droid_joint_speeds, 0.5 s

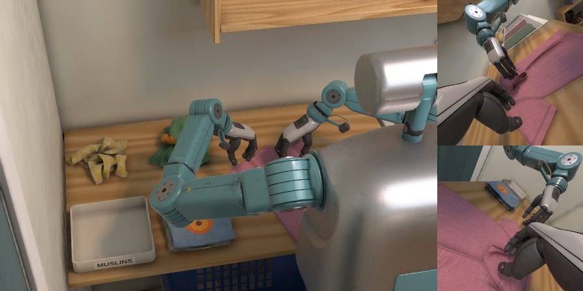R joints 69 7 -72 69 82 -63 -39, 490 73 54, 0 0 -100, -1 100 0, 26, tips 15 26 124, 21 67 125, 4 67 126. L joints 44 46 -35 97 79 -75 -38, 490 228 75, 0 0 -100, -38 92 0, 26, tips 15 -26 124, 21 -68 125, 4 -67 125. Torso joints 329. Base. Camera -805 561 1234, 75 -16 -64, -20 -98 1

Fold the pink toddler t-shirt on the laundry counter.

[-0.06, 0.18, -0.13, 0.84, -0.32, -0.02, 0.75, 0.73, 0.000, 0.000, 0.000, 0.000, 0.000, 0.000, 0.000, 0.000, 0.000, 0.04, -0.11, -0.05, -0.13, -0.08, 0.04, 0.00, 0.73, 0.000, 0.000, 0.000, 0.000, 0.000, 0.000, 0.000, 0.000, 0.000, 0.000, 0.000, 0.000, 0.000]
